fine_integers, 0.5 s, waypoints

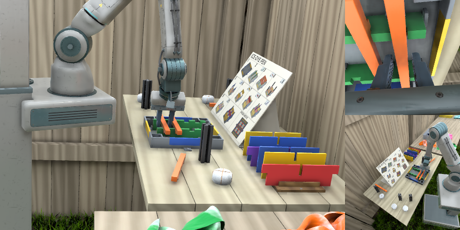R 331 -171 49, 14 36 -92, -94 35 0, 28. Base. Camera -481 -1554 544, 50 82 -28, 86 -50 8
33058,-17079,4946,-15919,23025,3165,2777,0,0,0

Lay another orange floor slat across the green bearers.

32274,-20224,9918,-15710,23728,2771,3977,-1,0,-1
